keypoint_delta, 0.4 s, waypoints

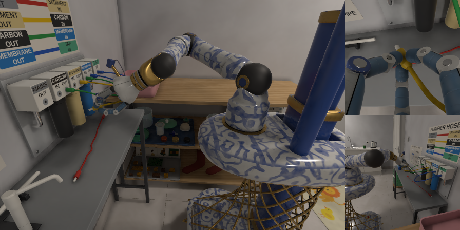R -240 246 535, -85 52 -1, 33 56 75, 8, tips 0 -8 145, 12 6 146, -12 6 146. Base. Camera 1226, 0 46 89, 100 -1 0

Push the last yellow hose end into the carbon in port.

R441470502498494553500493526t500505497i483495491m520494489 B500500500
